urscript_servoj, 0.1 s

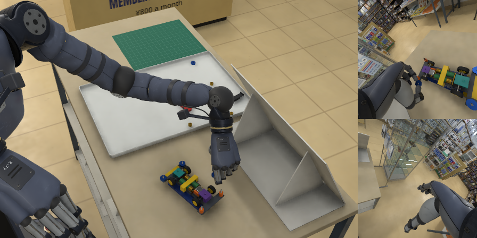R joints 112 52 -75 118 84 -97 65, 472 -189 468, 0 0 -100, 100 0 0, 96, tips 15 -12 123, 21 106 124, 4 106 125, -13 107 122, -28 104 102. L joints 29 31 -11 76 63 -81 -56, 574 291 67, -1 0 -100, -52 86 1, 5, tips 18 -32 107, 19 -60 108, 7 -45 65, -10 -42 57, -22 -41 52. Torso joints 735. Base. Camera 789 -418 1010, -30 65 -70, 91 42 0
servoj([1.9607, 0.9072, -1.3063, 2.0612, 1.4599, -1.6995, 1.1266]) # right
rq_move(0) # right
set_thumb([0.015, -0.012, 0.123]) # right
set_index([0.021, 0.106, 0.124]) # right
set_middle([0.004, 0.106, 0.125]) # right
set_ring([-0.013, 0.107, 0.122]) # right
set_little([-0.028, 0.104, 0.102]) # right
servoj([0.5107, 0.5347, -0.1936, 1.3322, 1.1034, -1.4144, -0.9700]) # left
rq_move(241) # left
set_thumb([0.018, -0.032, 0.107]) # left
set_index([0.019, -0.060, 0.108]) # left
set_middle([0.007, -0.045, 0.065]) # left
set_ring([-0.010, -0.042, 0.057]) # left
set_little([-0.022, -0.041, 0.052]) # left
set_torso([0.735])
set_base([0.000, 0.000, 0.0000])

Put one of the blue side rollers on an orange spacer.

servoj([1.9616, 0.9066, -1.3055, 2.0624, 1.4616, -1.7004, 1.1286]) # right
servoj([0.5784, 0.4785, -0.2372, 1.2597, 1.0641, -1.3870, -0.9647]) # left
rq_move(251) # left
set_thumb([0.018, -0.034, 0.105]) # left
set_index([0.019, -0.057, 0.106]) # left
set_little([-0.021, -0.041, 0.052]) # left
set_base([0.000, 0.000, 0.0001])
